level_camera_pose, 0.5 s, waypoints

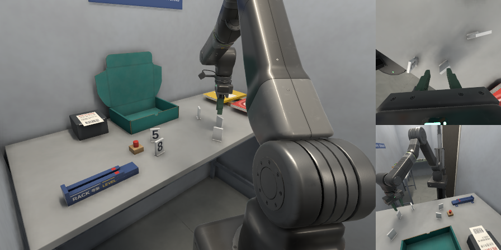R 150 344 852, 0 100 -1, 4 1 100, 41. Camera 448, 2 45 89, 100 -4 0
R538586463500600499504501600041

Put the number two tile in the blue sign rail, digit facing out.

R539590466500600500560500580041
